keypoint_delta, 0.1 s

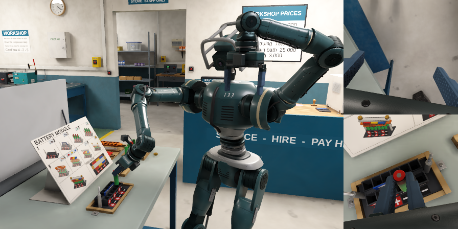R -231 498 1015, -63 73 28, 41 0 91, 17. L 235 116 845, 0 100 0, 68 0 -73, 110. Base. Camera 610, 0 23 97, 100 -1 0

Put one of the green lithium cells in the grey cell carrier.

R501510471491482518476482488 L500500500 B500500500
